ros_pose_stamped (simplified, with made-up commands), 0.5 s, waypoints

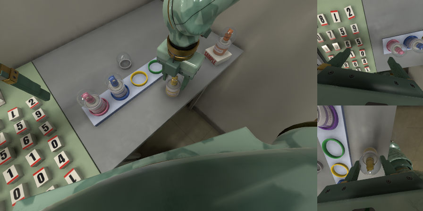R 399 -133 869, 0 0 -100, -77 -63 0, 59. L 388 254 963, 1 0 -100, 1 -100 0, 110. Base. Camera 194 -17 1193, 38 -12 -92, -29 -96 0
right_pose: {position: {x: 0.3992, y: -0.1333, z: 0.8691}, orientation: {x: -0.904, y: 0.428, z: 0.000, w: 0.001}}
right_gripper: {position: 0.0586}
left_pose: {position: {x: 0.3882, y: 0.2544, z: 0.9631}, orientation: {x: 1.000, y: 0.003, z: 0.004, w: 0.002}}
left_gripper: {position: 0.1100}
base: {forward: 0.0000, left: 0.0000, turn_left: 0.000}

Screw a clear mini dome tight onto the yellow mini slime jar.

right_pose: {position: {x: 0.4007, y: -0.1285, z: 0.8841}, orientation: {x: -0.936, y: 0.351, z: 0.001, w: 0.001}}
right_gripper: {position: 0.0496}
left_pose: {position: {x: 0.3880, y: 0.2544, z: 0.9634}, orientation: {x: 1.000, y: 0.000, z: -0.001, w: 0.000}}
base: {forward: 0.0000, left: 0.0001, turn_left: 0.000}
